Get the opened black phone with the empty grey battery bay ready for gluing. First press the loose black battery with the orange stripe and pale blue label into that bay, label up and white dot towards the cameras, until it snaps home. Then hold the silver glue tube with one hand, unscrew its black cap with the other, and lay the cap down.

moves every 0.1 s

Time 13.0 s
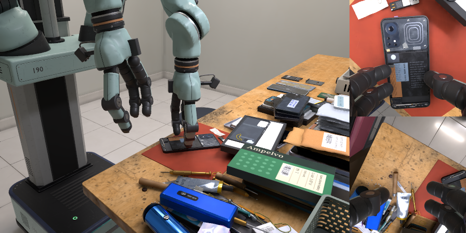C524 R475561389520598495527500596054t500461676i515538678m485538678e397437418 L505590423500600500521500402047t500535677i515466678m485466678e475466487

Lm500505500
Lt500495500i500505500m500505500
Lt500495500i500505500m500504500
Lt500497499i500502499m500502499
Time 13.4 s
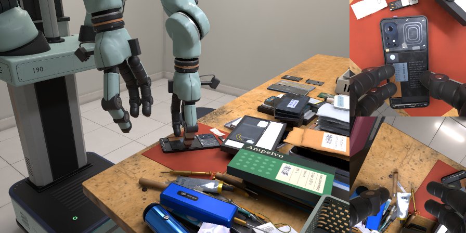C524 R475561389520598495527500596054t500461676i515538678m485538678e397437418 L505590423500600500520500402034t500529676i515472678m485473678e475466487

Lt500499500i500501500m500501500
L499502500t500499500i500501500m500501500
L499505500t500495499i500503499m500504499
L500507500t500501500i500499500m500499500
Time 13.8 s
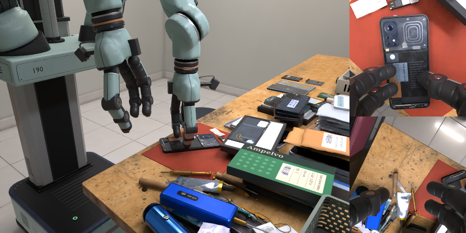C524 R475561389520598495527500596054t500461676i515538678m485538678e397437418 L505591423500600500521500402030t500527676i515474678m485474678e475467486

L501507500t500497500i500502500m500502500
L500508501t500496499i500503500m500504500
L500509501t500494498i500505499m500505499
Lt500495498
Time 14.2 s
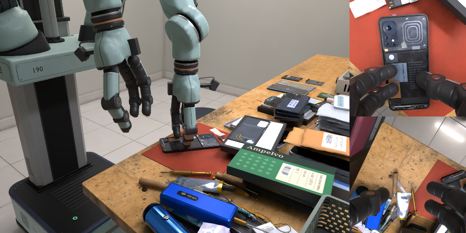C524 R475561390520598495527500596054t500461676i515538678m485538678e397437418 L505592423500600500521500402025t500523675i515476677m485476677e475467486

Lt500497500i500503500m500504500
Lt500501501i500501501m500502501
hold
Lt500503501m500501501
Li500500501m500500501
R503502499500501499500t500503500i500497500m500497500 L501502499t500504502i500499501m500499501
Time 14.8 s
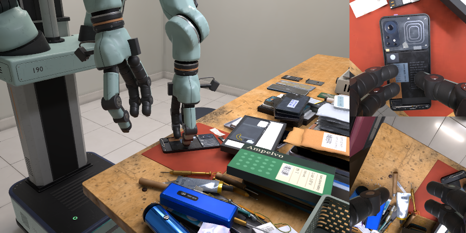C524 R475561390520598495527500596054t500461676i515537678m485537678e397437418 L505592423500600501521501402022t500521675i515477677m485477677e475468486

R506504497500502497500t500506500i500493500m500493500 L501493500t500506502i500497501m500498501
R510508495500503494500t500509500i500490500m500490500 L501480500499502500500t500507502i500495501m500496501
R514511494500505491500t500511500i500489500m500489500 L500466501498505501500t500506500m500496500
R517513493500506489500t500502500i500498500m500498500 L499463502495515502500t500504500m500496500
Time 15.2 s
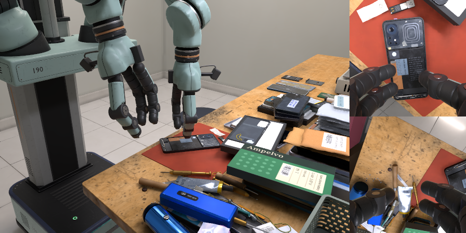C524 R481565387529595494532497595033t500471676i515527678m485527678e398440416 L505582423499600498515498401034t500529677i515473678m485473678e474462489

R518514492500506489500t500509497i500493498m500493498 L501469503492529504500
R518514493500506489500t500501500i500499500m500499500 L502475504490538505500
R517513493500506489500t500503501i500496501m500496501 L502478504488539505500
R516513493500506489500t500500501i500500501m500500501 L501478504486539503500e537491538
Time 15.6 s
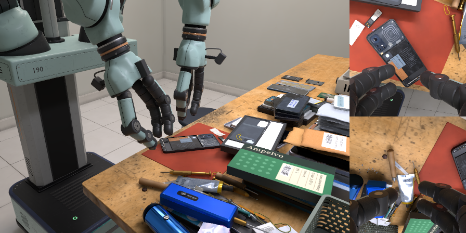C524 R489571384543590491539491591028t500474676i515525678m485525678e400444412 L505571424489598485463483409036t500530676i515472678m485471678e485453502

R516513492500506489500t500510497i500492498m500492498 L501478505485538502500
R516514493500505490500t500501500i500499500m500499500 L501478505484538501500
R516514493500505490500t500503499i500496499m500496499 L501479504483537499500
R515513493500506490500t500496502i500503501m500503501 L501479504482536498500
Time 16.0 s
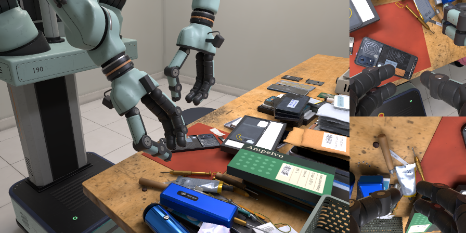C524 R496576381554583487545484588021t500478675i515521677m485521677e403450409 L505562426479593471421466448036t500530676i515472678m485471678e498451517

R514512494499505492500 L501479504481535498500
R512512496499503494500 L502480505480534497500
R510512497 L501480505479533495500
R507512497500501498500 L500479504478533493500e527517536
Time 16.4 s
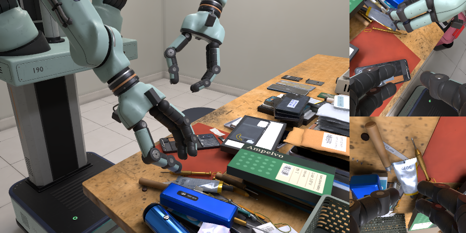C524 R501581379559579485547482586025t500476676i515523678m485523678e407456408 L505553427468585458406466503036t500530676i515472678m485471678e509454532

R507511498 L500479504476533492500e526521536
R507511498 L502480504475532491500e524523534
R506511499 L501480504476530490500e521523531
R504510499 L501483503479524491500
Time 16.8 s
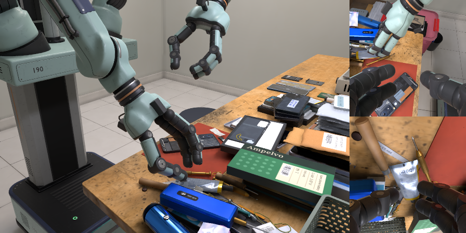C524 R503586378559579484547481586025t500476676i515523678m485523678e410461407 L505543429458574448416490553036t500530676i515472678m485471678e519462547

R503507499 L500488502484518493500
R502504500 L500493501491510496500
L500498500497504499500
hold
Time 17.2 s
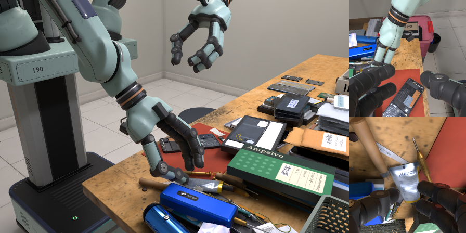C524 R504587378560579484547481586025t500476676i515523678m485523678e412462407 L505541429455570445423501564036t500530676i515472678m485471678e522466551

hold
R499501501500501500500 L500500500
R498503501500503500500
R498505502500504500500
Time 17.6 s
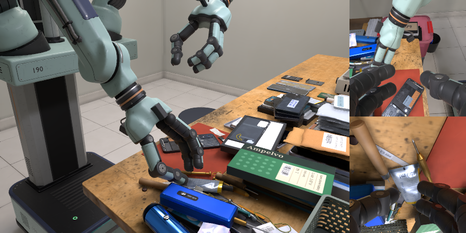C524 R504588378559579483549481585025t500476676i515523678m485523678e413462408 L505541429455570445423500564036t500530676i515472678m485471678e522467551

R499505502500503500500
R499506500
R499505500
R499505500
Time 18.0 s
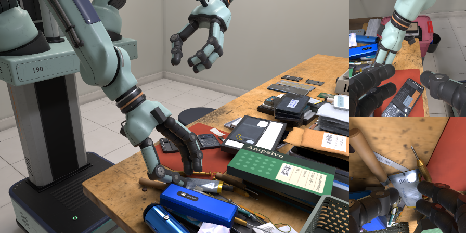C524 R503591379559579482551481584025t500476676i515523678m485523678e415463410 L505541429455570445423500564036t500530676i515472678m485471678e522467551

R500503500t500499500
hold
hold
R500501500t500503500i500498500m500497500
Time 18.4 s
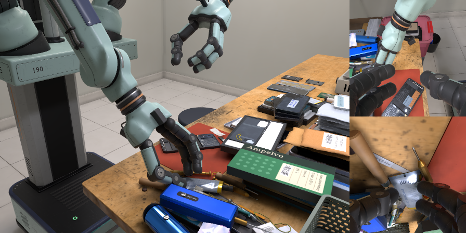C524 R503591379559579482551481584025t500475676i515523678m485523678e415463410 L505541429455570445423500564036t500530676i515472678m485471678e522467551

Rt500504500i500496500m500496500
Rt500504500m500496500
Rt500504500i500501500m500496500
Rt500499500i500502500m500496500
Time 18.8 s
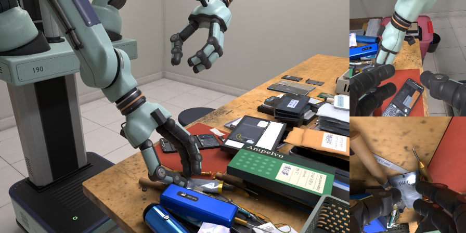C524 R503591379559579482551481584018t500479677i515521678m485519678e415463410 L505541429455570445423500564036t500530676i515472678m485471678e522467551

Rt500499500m500496500
R500501500m500496500
Rm500496500
Rm500496500
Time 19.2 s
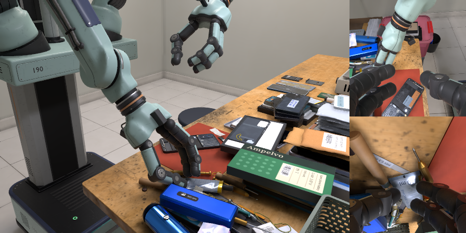C524 R503591379559579482551481584017t500478676i515522677m485514678e415463409 L505541429455570445423500564036t500530676i515472678m485471678e522467551

Rm500496500
Rm500496500
Rm500495500
Rm500495500
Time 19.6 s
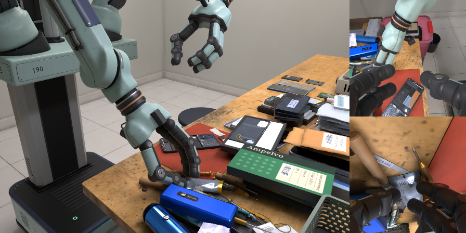C524 R503591379559579482551481584015t500478676i515522677m485510678e415463409 L505541429455570445423500564036t500530676i515472678m485471678e522467551

Rt500502499i500499500m500499499
Rt500505499i500497500m500498499
Rt500508498i500495499m500497498
Rt500506498m500498499
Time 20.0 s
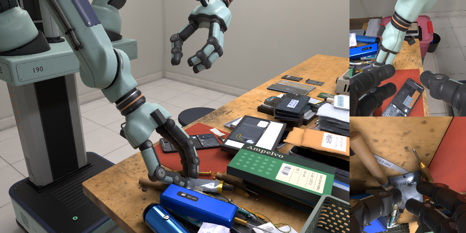C524 R503591379559579482551481584012t500480676i515522678m485507677e415463409 L505541429455570445423500564036t500530676i515472678m485471678e522467551

Rt500507498m500498499
R501501501i500494498
R501502501
hold
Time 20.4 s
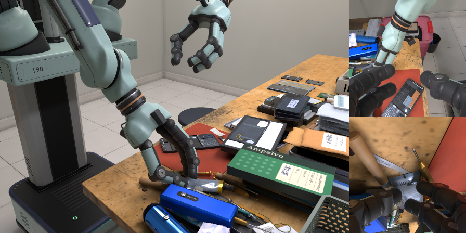C524 R503591379559579482551481584011t500480676i515522678m485506676e415463409 L505541429455570445423500564036t500530676i515472678m485471678e522467551

R500501500
hold
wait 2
R501502501
hold
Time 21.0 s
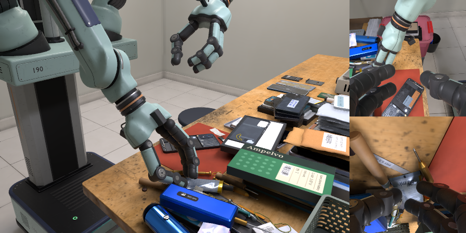C524 R503591379559579482551481584011t500480676i515522678m485506676e415463409 L505541429455570445423500564036t500530676i515472678m485471678e522467551

hold
R500502501
R499502503
R498501505
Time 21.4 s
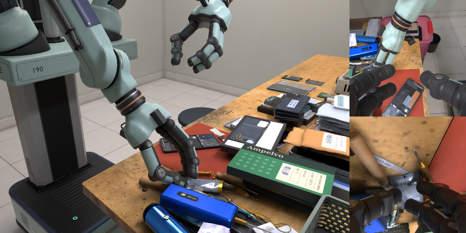C524 R503591379559579482551481584011t500480676i515522678m485506676e415463410 L505541429455570445423500564036t500530676i515472678m485471678e522467551

R495501507
R493501509
R489501510500501501500
R485501509500502501500
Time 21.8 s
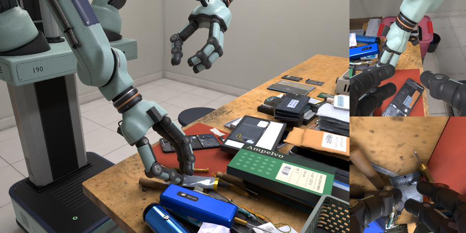C524 R500591382559579481552481584011t500480676i515522678m485506676e416461412 L505541429455570445423500564036t500530676i515472678m485471678e522467551

R482502508500502500500
R480501508500502500500
R480501508500503501500
R482500508500503501500t500505498i500494498 L500500501
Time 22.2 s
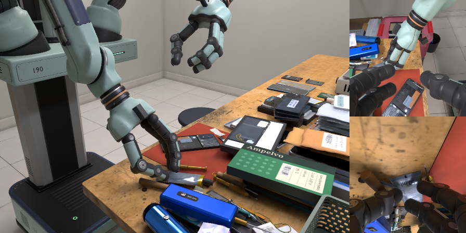C524 R493592385558579479555481582010t500481676i515523678m485506676e416457414 L505541429455570445423500564036t500530676i515472678m485471678e522467551

R483501509500504500500t500503498m500501500
R483501509500506500500i500495499
R483501510500507500500
R483501511500507501500t500505498i500494498m500499500
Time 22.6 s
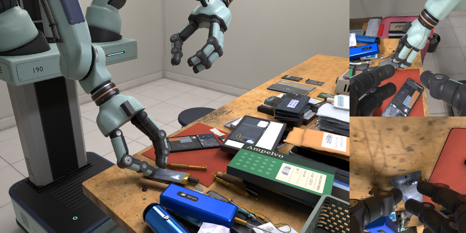C524 R485592389556579475561481577011t500481676i515523678m485506676e417454418 L505541429455570445423500564036t500530676i515472678m485471678e522467551

R483501511499507501500
R484501511499507500500t500505498i500493498
R484501511500507500500
R483501510500507501500t500504499i500494498
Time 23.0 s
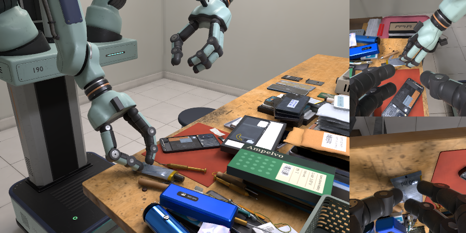C524 R478592394554579469568481571010t500481675i515523678m485505676e420451423 L505541429455570445423500564036t500530676i515472678m485471678e522467551

R484501511500507501500t500505499i500493498
R484501511500507500500
R484501511500507500500t500505498
R484501510500507501500
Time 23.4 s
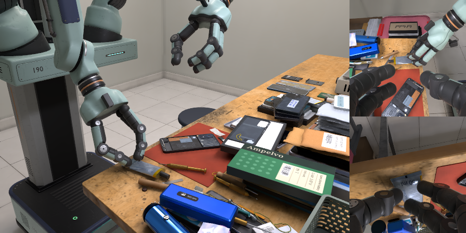C524 R471592398550579464575481563010t500481676i515523678m485505676e422449427 L505541429455570445423500564036t500530676i515472678m485471678e522467551

R487501509499506501500
R491501507499504500500
R495501504500502500500
hold
